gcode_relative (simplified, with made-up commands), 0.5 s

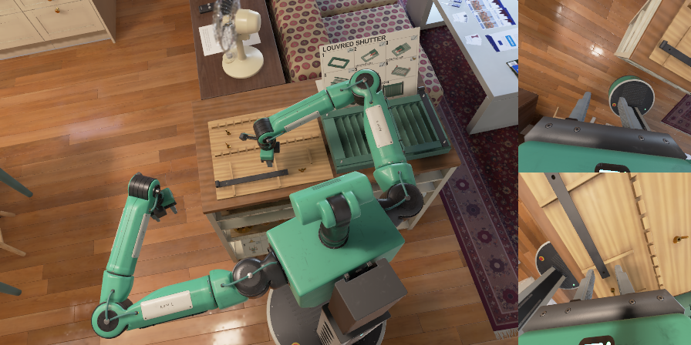R 527 -15 112, 0 -2 -100, 86 -51 1, 39. L 424 421 268, 0 0 -100, -1 -100 0, 52. Base. Camera -218 244 1504, 45 -12 -88, -43 -90 -10

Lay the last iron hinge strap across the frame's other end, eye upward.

T1 G91 G1 X11.6 Y113.7 Z-21.6 A-0.1 B0.0 C11.7 S38.7
T2 G91 G1 X-0.1 Y0.3 Z-0.1
